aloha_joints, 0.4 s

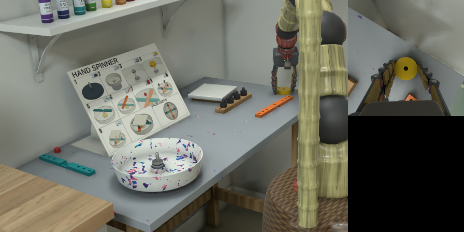R joints 46 29 30 62 0 38 1, 582 -573 27, 24 -26 -94, -73 -69 0, 56. Torso joints 25. Base. Camera -615 1110 703, 70 -63 -35, -69 -72 -8
[0.807, 0.512, 0.531, 1.082, -0.004, 0.656, 0.009, 0.42, 0.025, 0.000, 0.000, 0.000]

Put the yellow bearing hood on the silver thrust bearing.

[0.803, 0.486, 0.526, 1.095, -0.004, 0.673, 0.008, 0.36, 0.025, 0.000, 0.000, 0.000]
